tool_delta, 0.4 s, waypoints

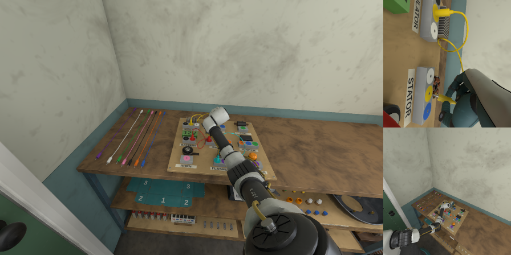R 199 507 765, 59 67 46, -58 -4 81, 2, tips 18 34 106, 19 56 108, 7 45 63, -10 43 56, -22 42 51. Base. Head -41 34. Camera 561, 2 60 80, 100 -4 0

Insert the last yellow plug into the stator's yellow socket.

R507500504500500500498t500505497i501493496m500500500r500500500l500500500 B500500500
